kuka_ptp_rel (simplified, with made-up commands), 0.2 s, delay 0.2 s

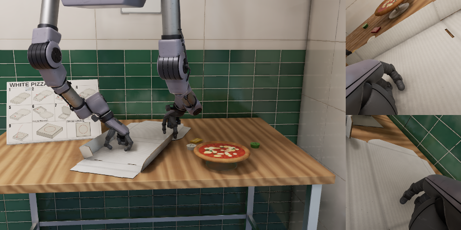R joints -7 2 64 -132 41 100, 352 -114 35, -1 0 -100, 67 75 0, 49, tips 15 3 124, 24 90 125, 5 44 74, -11 40 66, -27 37 59. L joints -29 -5 74 -141 43 77, 137 46 6, -4 8 -100, -32 94 9, 34, tips 16 -13 112, 24 -79 112, 5 -44 74, -11 -40 67, -27 -37 60. Torso joints 708. Base. Camera -1080 -637 506, 91 33 -24, 34 -94 0

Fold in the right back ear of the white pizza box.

R: PTP_REL {A1 -3.98, A2 -1.80, A3 4.96, A4 -2.84, A5 0.47, A6 1.46}
R: GRIP(48.5)
L: GRIP(34.3)
